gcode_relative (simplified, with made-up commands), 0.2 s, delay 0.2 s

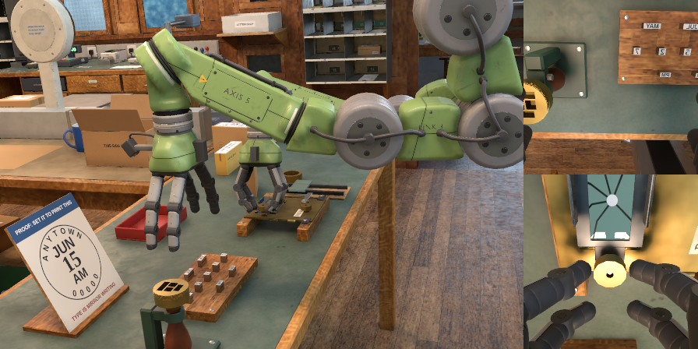R 503 -107 64, -1 22 -98, -100 -5 0, 29, tips 19 -22 147, 18 23 147, -18 21 146, -18 -21 146. L 483 285 185, 0 0 -100, 0 -100 0, 126, tips 18 74 147, 18 -74 147, -18 -74 147, -18 74 147. Base. Camera 54 1066 535, 34 -89 -30, -94 -33 -7

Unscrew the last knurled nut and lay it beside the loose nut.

T1 G91 G1 X5.9 Y-4.6 Z0.3 A-0.1 B-0.1 C-25.4 S28.6
